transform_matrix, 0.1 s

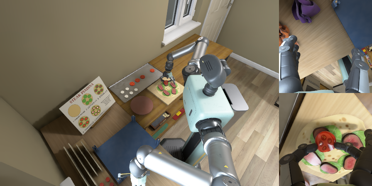R 140 -585 49, 0 0 -100, -99 12 0, 37, tips 0 -27 129, 23 91 137, 0 27 130, -23 92 137. L 450 367 296, 0 0 -100, 0 -100 0, 126, tips 0 76 145, 23 -74 147, 0 -74 147, -23 -74 147. Base. Camera 457 542 1216, -2 -64 -77, -100 3 1
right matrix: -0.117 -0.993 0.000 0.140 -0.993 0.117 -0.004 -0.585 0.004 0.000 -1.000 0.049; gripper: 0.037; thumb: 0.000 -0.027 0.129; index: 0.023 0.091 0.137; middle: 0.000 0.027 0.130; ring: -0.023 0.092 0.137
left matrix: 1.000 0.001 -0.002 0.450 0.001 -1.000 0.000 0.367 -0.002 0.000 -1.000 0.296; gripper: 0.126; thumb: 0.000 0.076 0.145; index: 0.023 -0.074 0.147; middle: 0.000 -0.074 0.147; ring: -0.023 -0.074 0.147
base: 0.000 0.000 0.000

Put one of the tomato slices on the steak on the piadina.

right matrix: -0.117 -0.993 0.000 0.140 -0.993 0.117 -0.004 -0.585 0.004 -0.001 -1.000 0.049; gripper: 0.022; thumb: 0.000 -0.026 0.129; index: 0.023 0.092 0.137; middle: 0.000 0.024 0.129
left matrix: 1.000 0.001 -0.001 0.450 0.001 -1.000 0.000 0.367 -0.001 0.000 -1.000 0.296
